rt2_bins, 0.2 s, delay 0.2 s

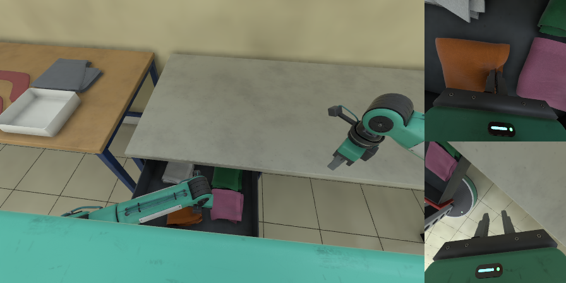R 446 -342 964, 0 0 -100, 75 -66 0, 29. L 357 92 654, 0 9 -100, 3 -100 -9, 3. Base. Head 6 54. Camera 126 5 1470, 58 6 -81, 10 -100 0

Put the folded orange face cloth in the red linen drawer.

0 128 128 128 128 128 128 188 128 128 132 133 128 132 224 128 128 128 128 128
